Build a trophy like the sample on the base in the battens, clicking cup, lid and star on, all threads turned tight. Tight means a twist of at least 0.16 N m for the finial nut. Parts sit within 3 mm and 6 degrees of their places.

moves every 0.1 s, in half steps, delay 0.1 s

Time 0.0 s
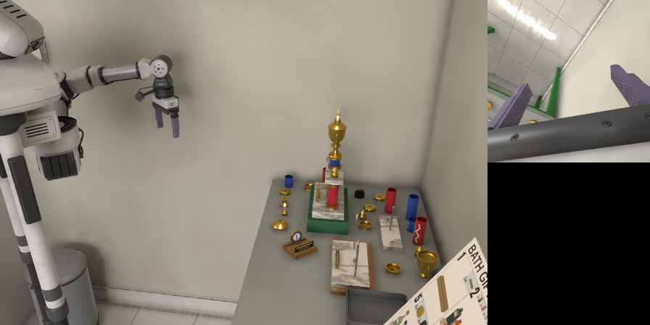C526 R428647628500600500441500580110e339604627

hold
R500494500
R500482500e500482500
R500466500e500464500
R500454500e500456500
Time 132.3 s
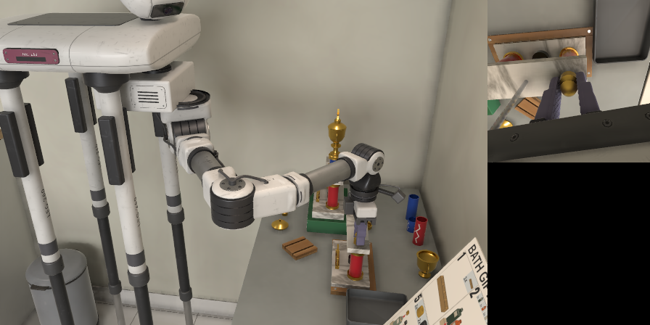C526 R570674499500600500486500401022e491617454

R497500499500608500500
R497500499500606500500
R498500501500606500500
R498500501500608500500e500510500
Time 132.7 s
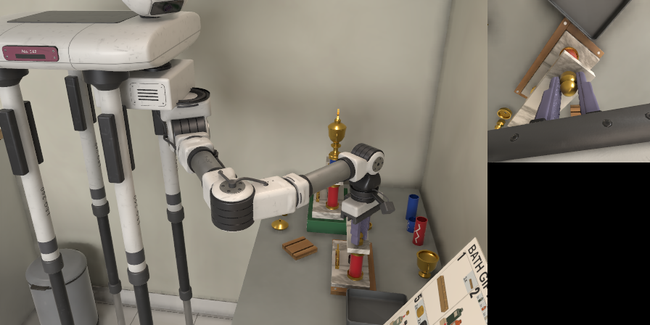C526 R569674499500600500419500442022e491618454

R498500501500608500500
R498500501500608500500
R498500501500600500512
R498500501500562500500
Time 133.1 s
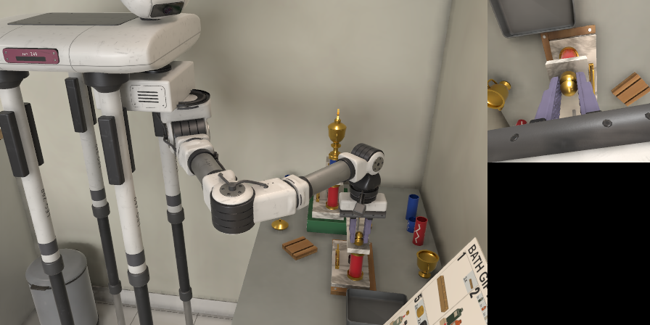C526 R569674499500600500404500529022e491619454

R500500500500522500500
hold
hold
hold
R500500500500454500500e497504499
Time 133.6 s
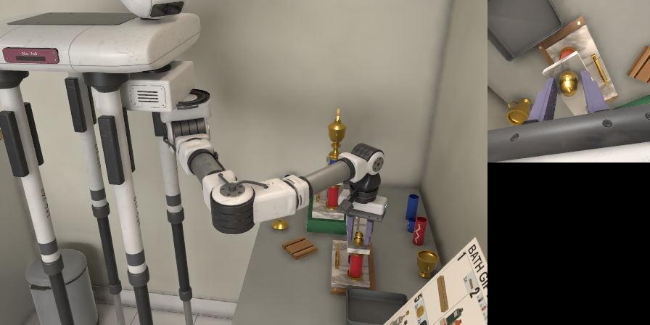C526 R569674499500600500411500546034e491620454

R500500500500410500500
R500500500500394500500
R500500500500392500500
R500500500500392500500
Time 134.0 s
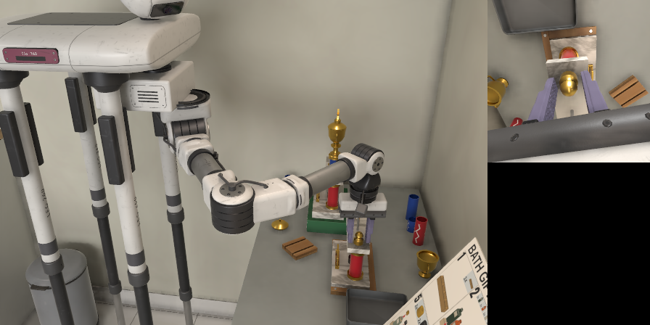C526 R569674499500600500401500484034e491618454

R500500500500392500500e500498500
R500500500500392500500
R500500500500392500500
R500500500500392500500
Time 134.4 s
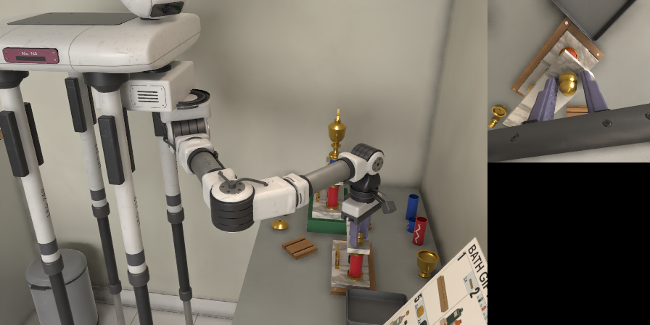C526 R569674499500600500445500417034e491617454

R500498500500394500500
R500498500500394500500e500498500
R500500500500392500500
R500500500500392500500
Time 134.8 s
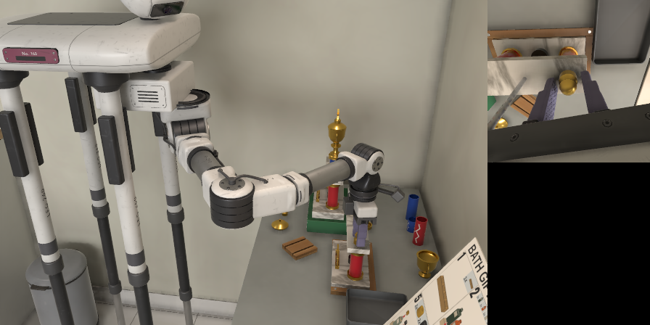C526 R569674499500600500512500401034e491616454

R500500500500392500500
R500500500500392500500
R500500500500392500500e500502500
R500500500499392503500
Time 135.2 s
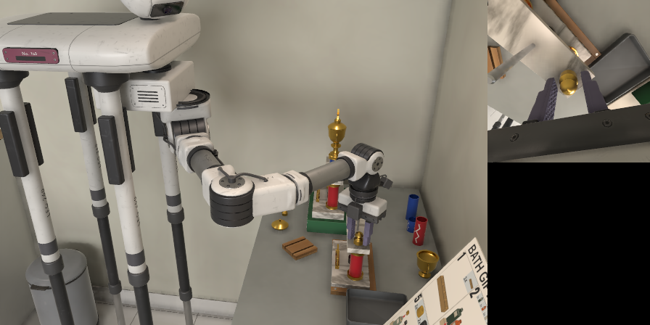C526 R569674499500600500586500450034e490615454

R500500500499394503500
R500500500500394500500
R500500500500392500500
R500500500500392500500
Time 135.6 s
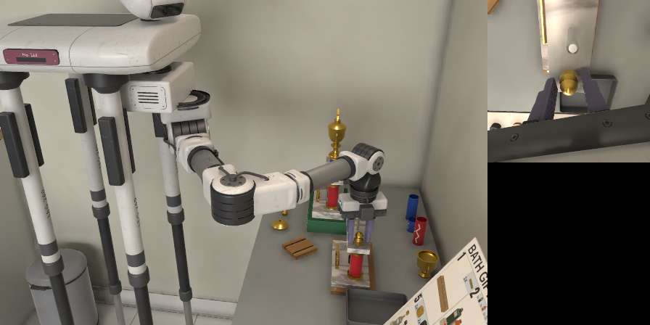C526 R569674499500600500596500528034e491614454

R500500500500392500500
R500500500501392502500e500502500
R500500500501392502500
R500502500500392500500
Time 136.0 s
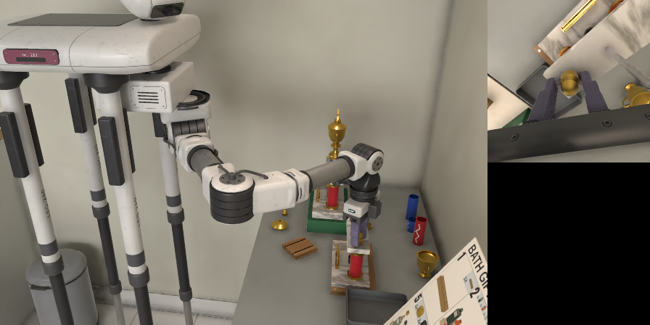C526 R569674499500600500545500589034e491614454

R500500500500400500500
R500498500500438500500
R500500500
hold
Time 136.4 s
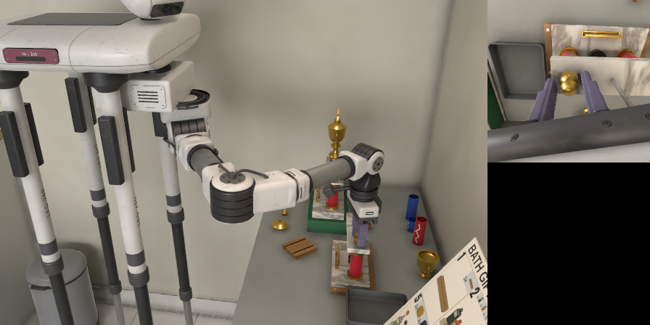C526 R569674499500600500488500599034e491613454

R500500500500500500479
hold
hold
hold
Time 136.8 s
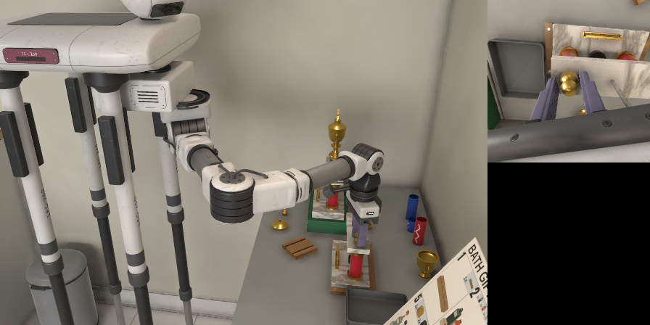C526 R569674499500600500488500599025e491613454

hold
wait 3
R500500500500546500500
R500500500500590500500
R500500500500606500500
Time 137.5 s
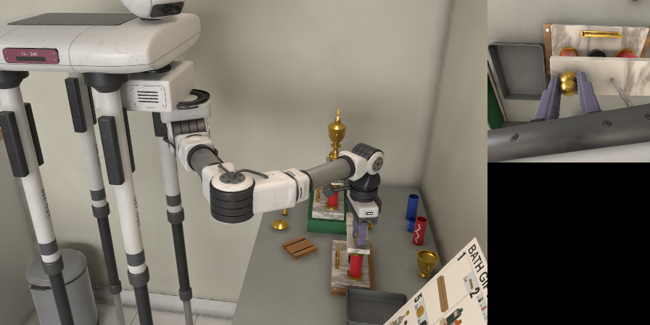C526 R569674499500600500512500599023e491613454

R499500498500608500500
R499500498500608500500
R499500498500608500500
R499500498500608500500
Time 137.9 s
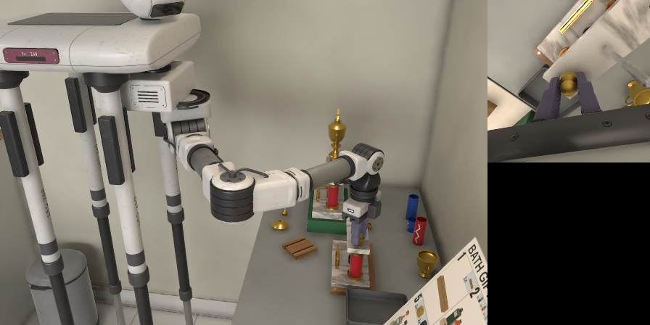C526 R569674500500600500580500560023e491612454

R499500498500608500500
R499500498500608500500e498526501
R499500498498608501500
R499500498498608501500
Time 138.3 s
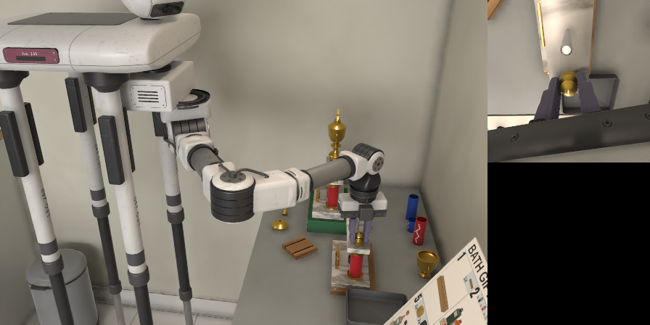C526 R569674500500600500598500483023e491615454

R499500498500608500500
R498500496499608498500
R497500497500608500500
R497500499498608501500e500508500
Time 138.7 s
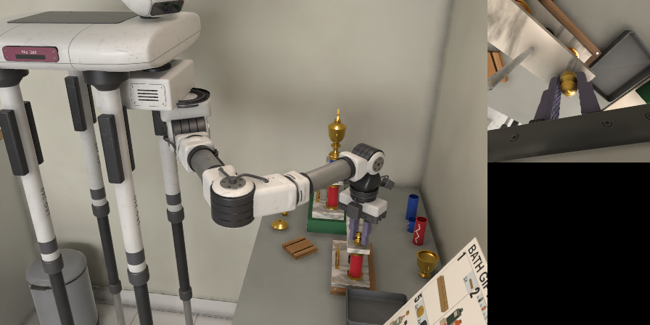C526 R570674500500600501555500416023e491616454

R497500499498608501500
R497500499500608500500
R497500499500606500500
R497500499500606500500
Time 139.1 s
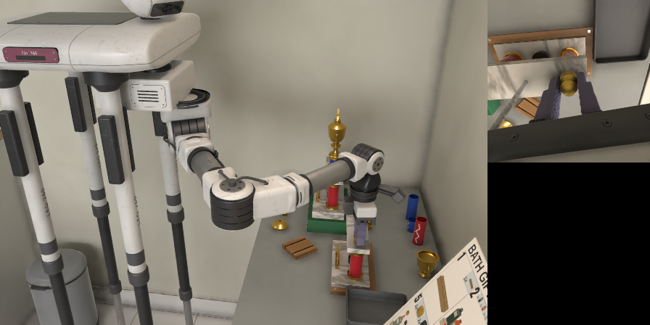C526 R570674499500600500476500403023e491617454

R497500499500608500500
R497500499500608500500e497510499
R498500501500608500500
R498500501500608500500
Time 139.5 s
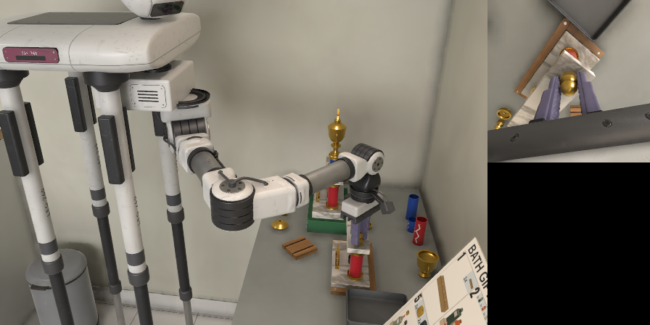C526 R569674499500600500413500450023e491619454

R498500501500608500500
R498500501500608500500e501512502
R498500501500600500511
R498500501500562500500
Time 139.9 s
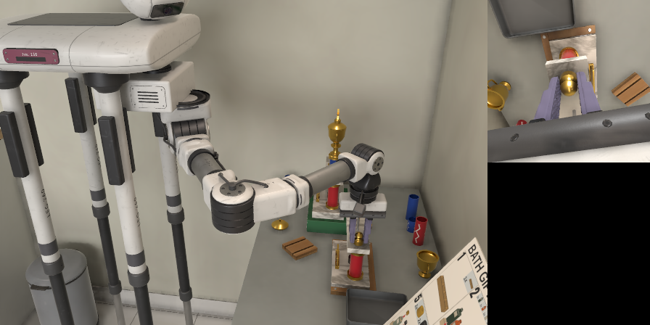C526 R569674499500600500404500529023e491620454

R500500500500522500500
hold
hold
hold
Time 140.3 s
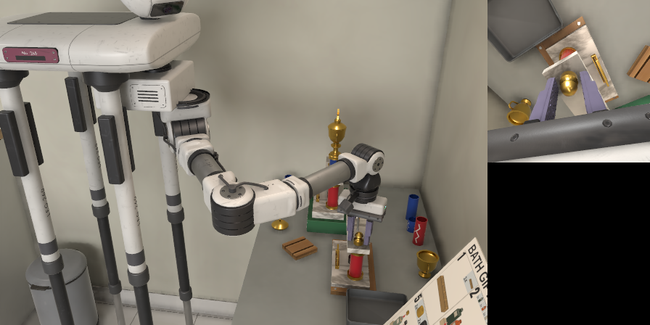C526 R569674499500600500411500546034e491620454

hold
hold
R500500500500454500500
R500500500500410500500
R500500500500394500500
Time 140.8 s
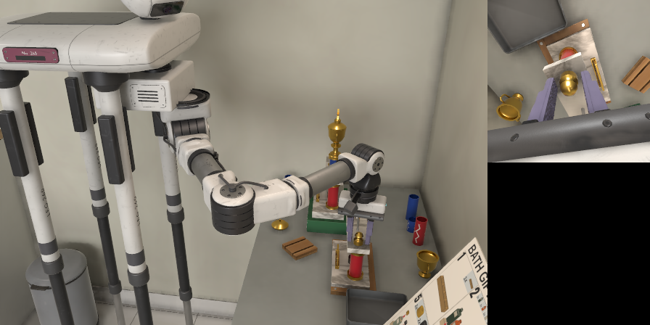C526 R569674499500600500401500514034e491619454

R500500500500392500500
R500500500500392500500e500498500
R500500500500392500500
R500500500501392502500
